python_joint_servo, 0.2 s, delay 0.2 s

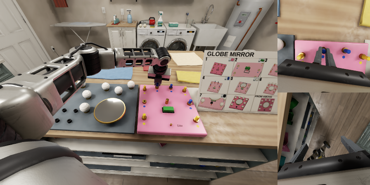R joints 123 109 -118 137 -103 95 -121, 273 -402 1016, 15 -8 -98, -50 -87 0, 110. L joints 83 28 -91 74 67 -75 65, 601 171 966, 33 9 -94, 26 -97 0, 13. Torso joints 472. Base. Head 28 43. Camera 113 39 1351, 65 34 -68, 47 -88 0
right.servo_j([2.138, 1.911, -2.054, 2.396, -1.802, 1.651, -2.119])
right.gripper.move(0.110)
left.servo_j([1.449, 0.492, -1.587, 1.293, 1.172, -1.311, 1.127])
left.gripper.move(0.013)
torso.move(0.472)
base.move(0.000, 0.000, 0.000)
head.move(0.489, 0.749)

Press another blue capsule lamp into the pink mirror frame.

left.servo_j([1.443, 0.491, -1.588, 1.290, 1.169, -1.306, 1.128])
left.gripper.move(0.000)
